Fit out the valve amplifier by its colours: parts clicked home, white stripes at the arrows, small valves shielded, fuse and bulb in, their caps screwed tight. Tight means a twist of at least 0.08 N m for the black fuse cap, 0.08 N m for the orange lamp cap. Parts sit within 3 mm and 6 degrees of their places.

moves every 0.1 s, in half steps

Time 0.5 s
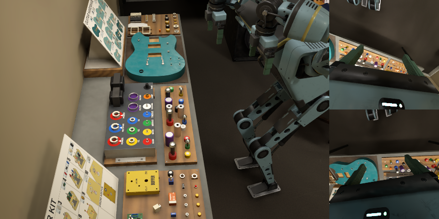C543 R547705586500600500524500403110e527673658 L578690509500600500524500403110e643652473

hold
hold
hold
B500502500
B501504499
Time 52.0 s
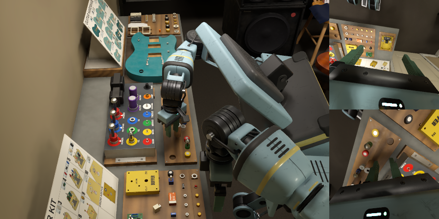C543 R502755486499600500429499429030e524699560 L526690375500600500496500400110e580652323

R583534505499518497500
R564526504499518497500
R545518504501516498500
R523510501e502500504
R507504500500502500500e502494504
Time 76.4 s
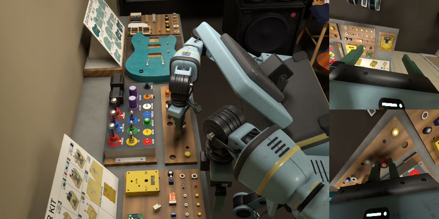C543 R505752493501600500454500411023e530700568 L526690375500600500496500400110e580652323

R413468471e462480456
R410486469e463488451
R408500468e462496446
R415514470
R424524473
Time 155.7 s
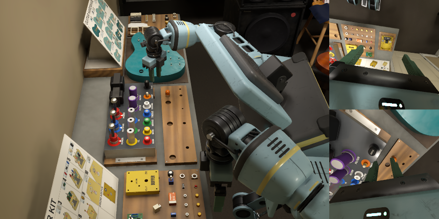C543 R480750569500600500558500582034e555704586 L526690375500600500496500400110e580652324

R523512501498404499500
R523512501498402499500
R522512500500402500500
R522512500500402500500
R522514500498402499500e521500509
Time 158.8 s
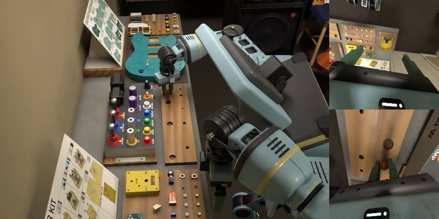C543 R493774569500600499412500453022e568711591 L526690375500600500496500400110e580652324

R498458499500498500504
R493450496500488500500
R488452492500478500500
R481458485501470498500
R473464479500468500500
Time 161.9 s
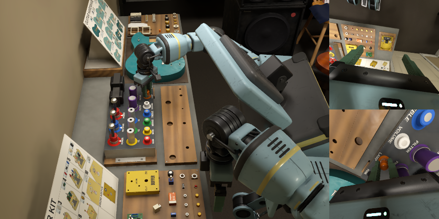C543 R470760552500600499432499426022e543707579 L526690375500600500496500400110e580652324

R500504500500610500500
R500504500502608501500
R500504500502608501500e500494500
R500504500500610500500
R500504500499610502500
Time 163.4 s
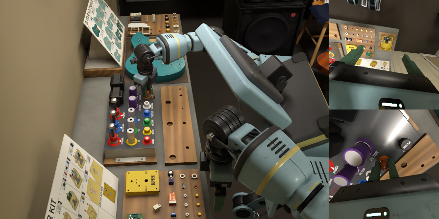C543 R470760552500600500566500575022e543706579 L526690375500600500496500400110e580652324

R500502500500606500500e498496499
R500502500500608500500
R500502500500608500500
R500502500500606500500
R500502500500608500500e500496500
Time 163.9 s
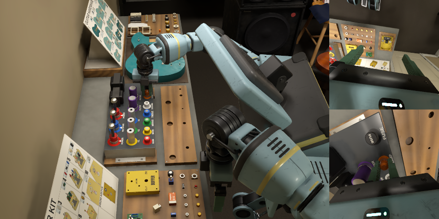C543 R470760552500600500599500483022e543706579 L526690375500600500496500400110e580652324

R500502500500610500500
R500502500500600500500
R500502500500562500500
hold
hold
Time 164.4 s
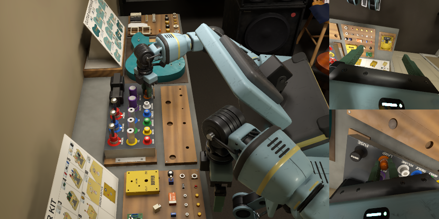C543 R470760552501600499565499424022e543706579 L526690375500600500496500400110e580652324

R500502500500500500500
hold
R500502500500500500510
R500502500500500500508
hold
hold
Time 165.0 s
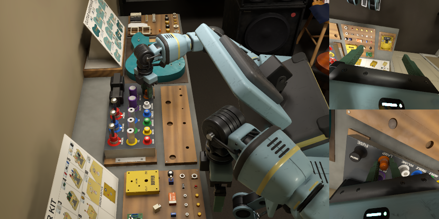C543 R470761552501600499565499424030e543706579 L526690375500600500496500400110e580652324

R500500500500492500500
R500500500500454500500
R499500502500414500500
R499500502500396500500e498494499
R500498500500394500500
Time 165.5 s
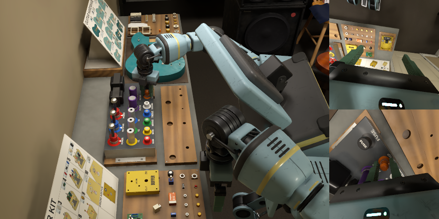C543 R470761552501600500598499478030e543706579 L526690375500600500496500400110e580652324

R500498500500392500500
R500502500501392498500
R500500500501392498500
R498500499500392500500
R498500499500392500500e500494500
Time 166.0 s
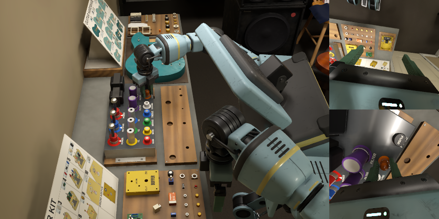C543 R470761552500600501569499572030e543707579 L526690375500600500496500400110e580652324

R500500500500392500500
R501498498500392500500
R501500498498394499500
R500500500498392499500
R500500500500394500500
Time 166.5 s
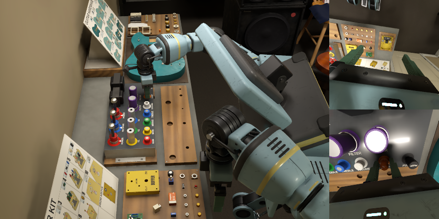C543 R470761552500600500473500596030e543707579 L526690375500600500496500400110e580652324

R500500500500392500500e502496501
R500502500501392498500
R500500500500392500500
R501500498500392500500
R500500500500392500500
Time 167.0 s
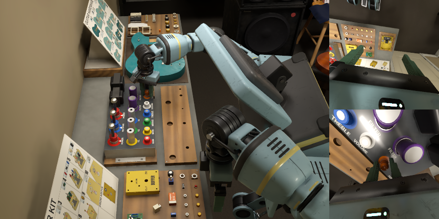C543 R470761552499600500404499526030e544707580 L526690375500600500496500400110e580652324

R500500500501394498500e498498499
R502500501501394498500
R500500500498392499500
R500500500498392499500
R500500500500392500500e500496500
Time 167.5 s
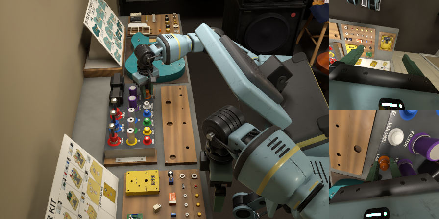C543 R470761552500600499427499432030e543708579 L526690375500600500496500400110e580652324

R500500500500392500500
R500500500501392498500
R502502501501394498500
R499500502500400500500
R499500502500438500500
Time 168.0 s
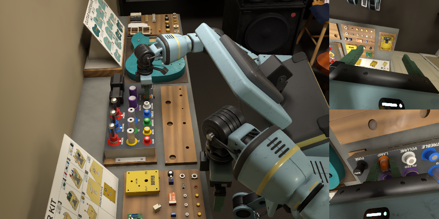C543 R470761552500600499514499401030e543708579 L526690375500600500496500400110e580652324

R500500500500478500500
hold
R500500500500500500486
hold
hold
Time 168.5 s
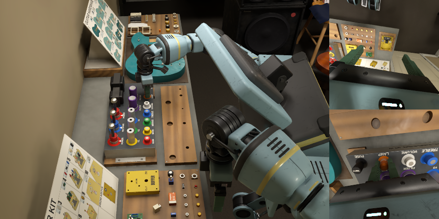C543 R470761552500600499518499402022e543708579 L526690375500600500496500400110e580652324

hold
R500500500500508500493
R500500500500546500504e500490500
R500500500500586500500
R500500500500604500500
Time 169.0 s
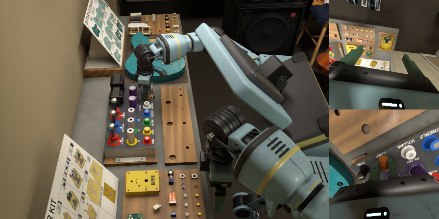C543 R470761552500600499474499403022e543707579 L526690375500600500496500400110e580652324

R500500500500608500500
R500500500500608500500
R500500500502606501500
R500500500502606501500e500492500
R500500500500608500500
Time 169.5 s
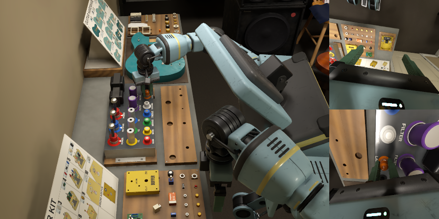C543 R470761552500600499404500472022e543707579 L526690375500600500496500400110e580652324

R500500500502608501500
R500500500502608501500
R500500500501606503500
R500500500501606503500
R500500500502608501500e498492499
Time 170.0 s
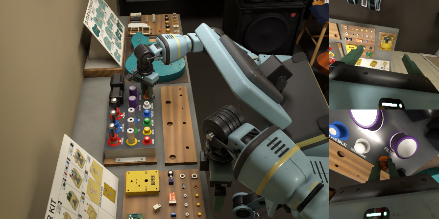C543 R470761552500600500426500568022e543707579 L526690375500600500496500400110e580652324

R500500500502608501500
R500500500502608501500
R500500500502608501500
R500500500502608501500
R500500500502608501500e498492499
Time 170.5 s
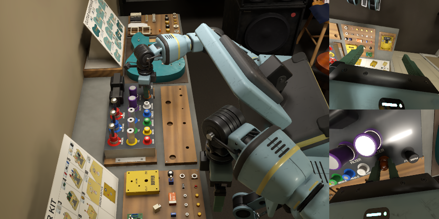C543 R470761552500600500521500598022e543707579 L526690376500600500496500400110e580652324

R500500500502608501500
R500500500502606501500
R500500500503608499500
R500500500503608499500
R500500500502608501500
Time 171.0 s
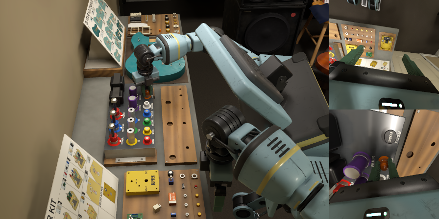C543 R470761552500600500594500533022e543706579 L526690375500600500496500400110e580652324

R500500500500608500500e498492499
R500500500500608500500
R500500500502608501500
R500500500500608500500
R500500500500600500500
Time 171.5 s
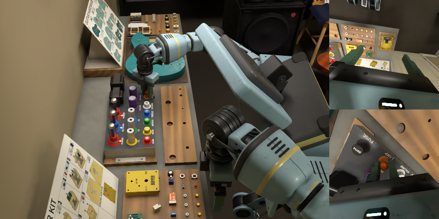C543 R470761552501600499577499437022e543706579 L526690375500600500496500400110e580652324

R500500500502562501500
R500500500500520500500
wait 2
R500500500500500500510
R500500500500500500508
hold
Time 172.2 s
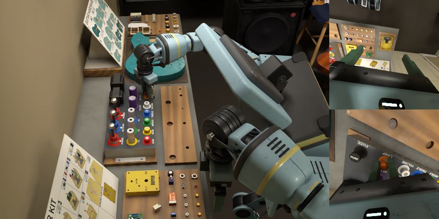C543 R470761552501600499565499424022e543706579 L526690375500600500496500400110e580652324

hold
hold
hold
R500500500500476500500
R500500500500432500500
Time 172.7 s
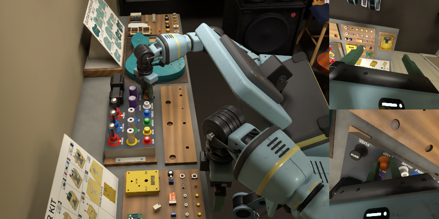C543 R470761552501600500575499434030e543706579 L526690375500600500496500400110e580652324

R500500500500402500500e500494500
R500500500500394500500
R500498500500392500500
R500500500501394498500
R499500502501392498500
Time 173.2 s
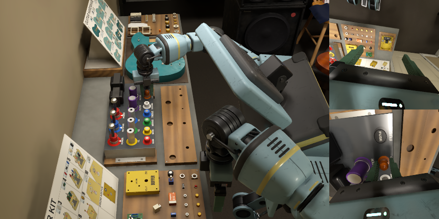C543 R470761552501600501596499529030e543706579 L526690375500600500496500400110e580652324

R498500499500392500500
R498500499500394500500e502498501
R500500500500392500500
R500500500498392499500
R500500500498394499500
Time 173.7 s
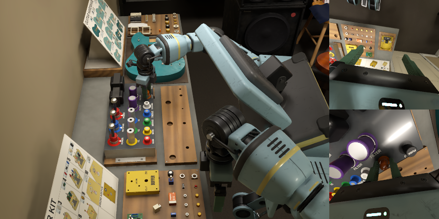C543 R470761552500600500524500597030e543707579 L526690375500600500496500400110e580652324

R500500500500394500500e502498501
R500500500500394500500
R501500498500392500500
R501500498500392500500
R500500500501392498500e498496499
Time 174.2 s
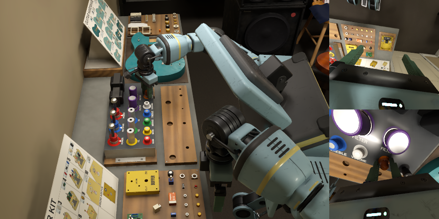C543 R470761552499600500429499571030e543707579 L526690375500600500496500400110e580652324

R500500500501392498500
R500500500500394500500
R502500501498394499500
R500500500498392499500
R500500500500392500500e500496500
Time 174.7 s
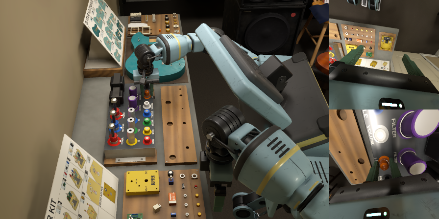C543 R470761552500600499403499476030e544708580 L526690375500600500496500400110e580652324

R500500500500392500500
R500500500501394498500
R500502500501392498500
R500500500500392500500
R502500501500392500500e502494501
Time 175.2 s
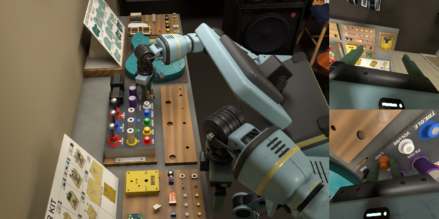C543 R470761552500600499470499405030e543708579 L526690375500600500496500400110e580652324

R502500501500392500500
R500498500500416500500
R500500500501462498500
R500502500501490498500
hold
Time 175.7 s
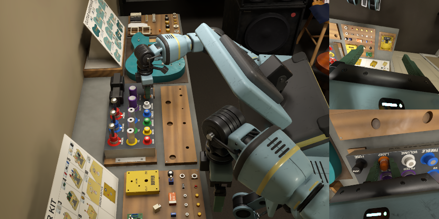C543 R471761552500600500518500402030e543707579 L526690375500600500496500400110e580652324

R500500500500500500486
hold
hold
hold
R500500500500526500493
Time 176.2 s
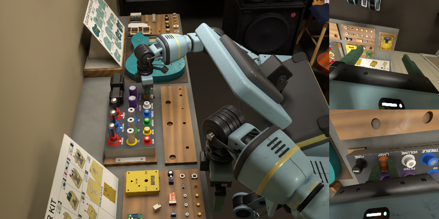C543 R471761552500600500516500401022e543707579 L526690375500600500496500400110e580652324

R500500500499570502504
R500500500499598502500
R500500500500606500500e500494500
R498500499499606502500
R500500500501608503500
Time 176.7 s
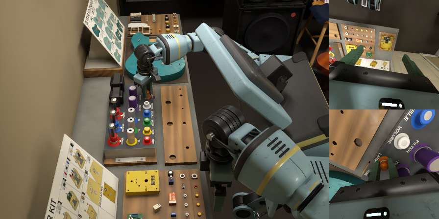C543 R470761552500600499430500429022e543707579 L526690375500600500496500400110e580652324

R499500502502608501500
R499500502499608502500
R499500502501608503500e503498502
R499500502502608501500
R499500502502608501500
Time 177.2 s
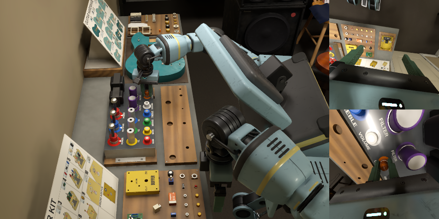C543 R470761552500600499403500523022e543707579 L526690375500600500496500400110e580652324

R501500503502608501500e500492500
R502500501502608501500
R502500501502608501500
R502500501502606501500
R502500501502608501500
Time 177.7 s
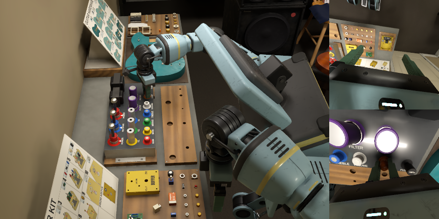C543 R470761552500600499469500595022e543707579 L526690375500600500496500400110e580652324

R502500501502608501500
R502500501503608499500e497494498
R502500501503608499500
R502500501503608499500
R503500499503608499500
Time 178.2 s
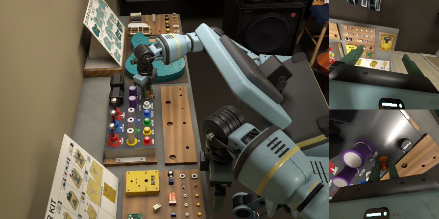C543 R470761552500600500566500575022e543707579 L526690375500600500496500400110e580652324

R503500499503606499500
R503500499501608498500e497496498
R501500498500606500500
R501500498500608500500
R501500498500608500500
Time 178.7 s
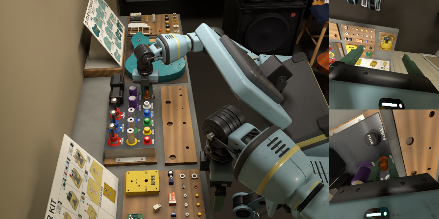C543 R470761552500600500598500482022e543707579 L526690376500600500496500400110e580652324

R501500498500608500500e500494500
R501500498500608500500
R500500500500584500500
R500500500500540500500
hold
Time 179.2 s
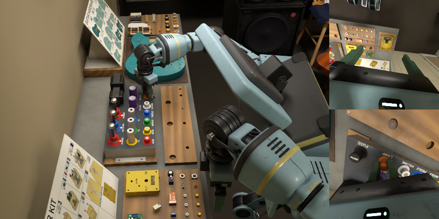C543 R471761552501600500565499424022e543706579 L526690375500600500496500400110e580652324

hold
R498500499500500500510
R498500499500500500509
hold
hold
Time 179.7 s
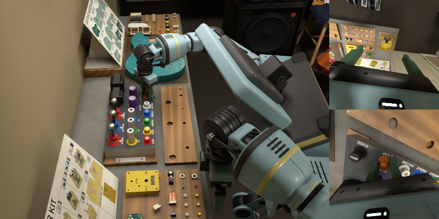C543 R470761552501600500565499424031e543706579 L526690375500600500496500400110e580652324

R502500501500492500500
R502500501500456500500
R500500500500418500500
R500500500500402500500
R498500499500398500500e498494499
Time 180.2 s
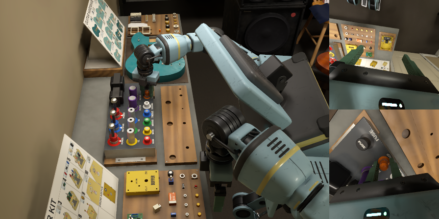C543 R470761552501600500597499475031e543707579 L526690375500600500496500400110e580652324

R497500501500396500500
R500498500501398498500
R500500500501398498500
R500500500500396500500
R500500500500398500500
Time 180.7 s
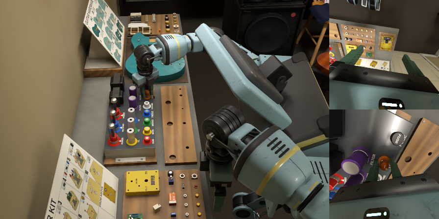C543 R470761552500600501574499567031e543707579 L526690375500600500496500400110e580652324

R500500500500398500500e502496501
R498500499500398500500
R500500500500406500500
R500500500501442498500
R500500500
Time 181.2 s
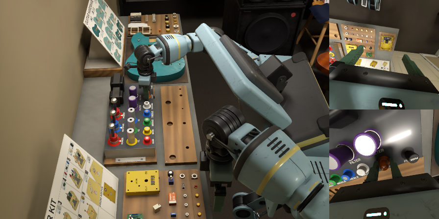C543 R470761552500600501509499600031e543707579 L526690375500600500496500400110e580652324

R500500500500498500500
R500500500500500500485
hold
hold
hold
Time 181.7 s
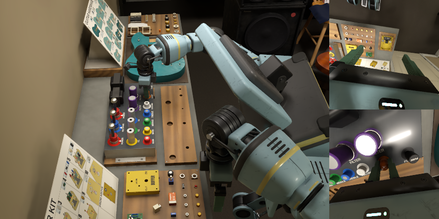C543 R470761552500600501509499600022e543707579 L526690375500600500496500400110e580652324

R500500500500506500500
R500500500499542502493
R500500500499582502500
R500500500500598500500e497494498
R500500500500600500500
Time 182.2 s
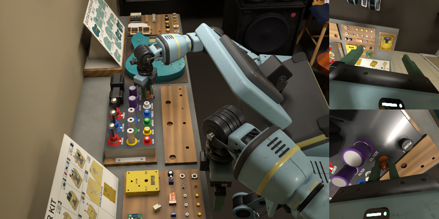C543 R470761552500600501564499577022e543706579 L526690375500600500496500400110e580652324

R500500500500600500500
R500500500500600500500
R500500500500600500500
R500500500501600503500e502492501
R500500500501600503500
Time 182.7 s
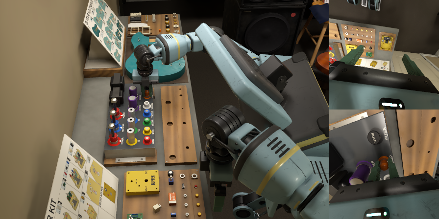C543 R470761552500600501600500492022e543706579 L526690375500600500496500400110e580652324

R500500500500598500500
R500500500500578500500
R500500500500552500500
R500500500500528500500
hold
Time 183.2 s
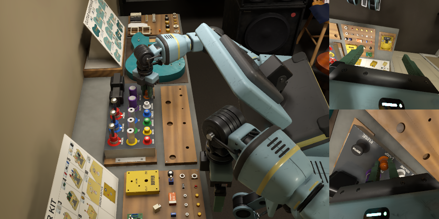C543 R470761552501600500582499443022e543706579 L526690375500600500496500400110e580652324

hold
R500500500500502500510
hold
hold
hold
R502496501
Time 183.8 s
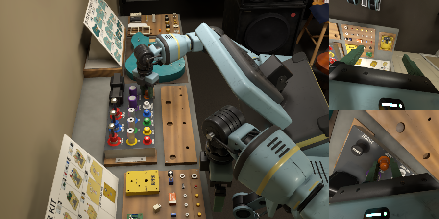C543 R470761552501600500582499443032e543706579 L526690375500600500496500400110e580652324

R502476501
R502452501
R512432501500492500500
R526422501500484500528
R554426502500480500500
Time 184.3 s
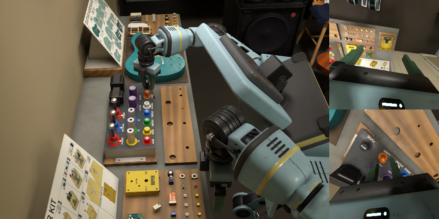C543 R473747553501600500585500448032e545702580 L526690375500600500496500400110e580652324

R579434504498478499500e557480530
R591446508498478499500e570484535
R588460505500480500500e562498529
R570474503501478498500e550504522
R548486503499480497500
